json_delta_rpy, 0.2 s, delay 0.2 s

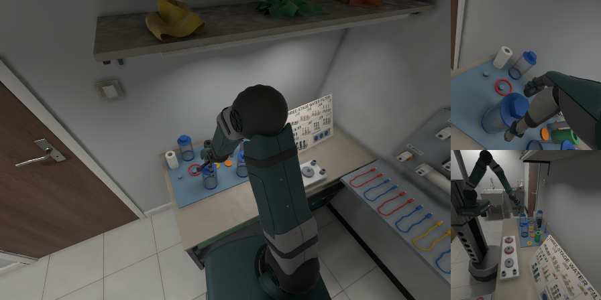R 539 155 188, 0 0 -100, 96 28 0, 96, tips 15 -9 124, 24 103 125, 6 103 125. Base. Head -10 49. Camera 17 160 893, 65 -11 -75, -17 -98 0

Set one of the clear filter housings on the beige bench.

{"arm": {"position": {"x": -0.7, "y": -1.9, "z": -8.4}}}
